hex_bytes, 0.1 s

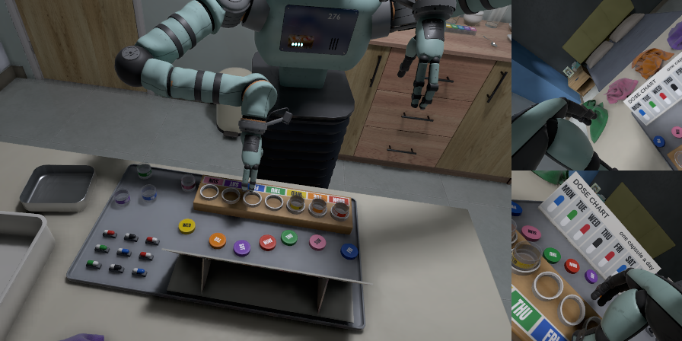R 35 627 607, 0 100 -1, -15 -1 -99, 44, tips 13 11 105, 18 68 106, 3 68 105. L 301 330 569, 0 100 0, 0 0 100, 81, tips 13 10 103, 18 -89 104, 3 -90 105. Base. Camera 721, 5 70 71, 100 -7 0

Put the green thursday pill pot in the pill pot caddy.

6DD7DA806800800800732800800800800800800800800800800800800800800800000800800800800800800800800800800800800
